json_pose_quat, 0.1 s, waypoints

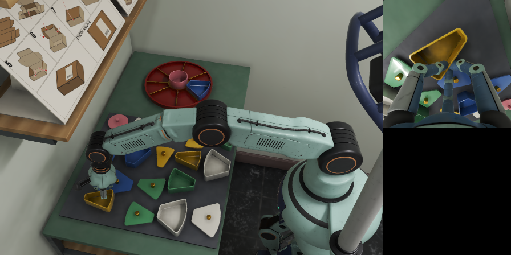R 699 134 64, 13 5 -99, 39 -92 0, 1, tips 0 -5 143, 7 8 143, -7 8 143. Base. Camera 266 698 1177, 13 -63 -77, -98 -21 0
{"arm": {"position": [0.699, 0.134, 0.064], "rotation": [0.014, -0.977, -0.200, -0.068], "gripper": 0.001, "thumb": [0.000, -0.005, 0.143], "index": [0.007, 0.008, 0.143], "middle": [-0.007, 0.008, 0.143]}, "base": [0.000, 0.000, 0.000]}

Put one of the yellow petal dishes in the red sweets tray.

{"arm": {"position": [0.656, 0.060, 0.089], "rotation": [0.022, -0.970, -0.234, -0.061], "gripper": 0.000, "thumb": [0.000, 0.013, 0.131], "index": [-0.001, -0.003, 0.136], "middle": [0.002, -0.004, 0.136]}, "base": [0.000, 0.000, 0.001]}
